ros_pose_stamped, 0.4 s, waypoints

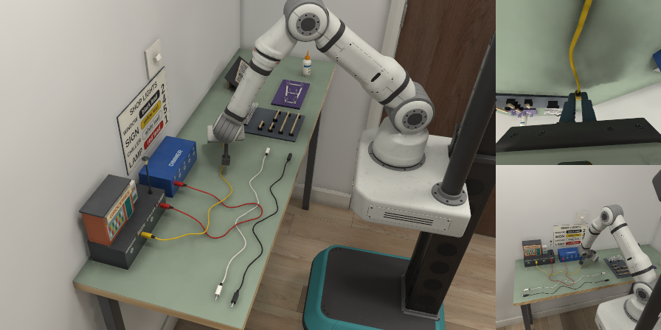R 594 -20 32, 25 -69 -68, 94 35 0, 10. Camera 233 1211 971, 17 -75 -64, -97 -23 1
pose: {position: {x: 0.5937, y: -0.0199, z: 0.0325}, orientation: {x: 0.522, y: 0.753, z: -0.229, w: 0.328}}
gripper: {position: 0.0099}

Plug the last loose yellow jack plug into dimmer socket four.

pose: {position: {x: 0.5897, y: 0.0148, z: 0.0568}, orientation: {x: 0.409, y: 0.820, z: -0.180, w: 0.358}}
gripper: {position: 0.0000}
